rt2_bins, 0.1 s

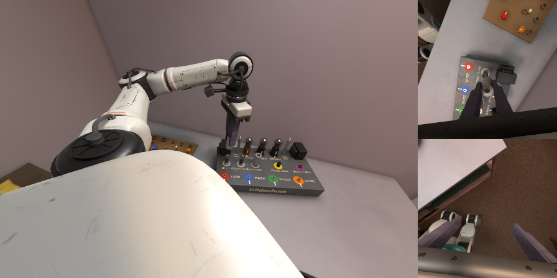R 330 -260 1092, 0 0 -100, 0 -100 0, 128. L 376 398 990, 0 0 -100, 22 98 0, 25. Base. Head 62 40. Camera 110 75 1337, 36 68 -64, 88 -47 0

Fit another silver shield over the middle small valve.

0 128 128 128 128 128 128 0 138 120 128 128 128 128 254 128 128 128 128 128
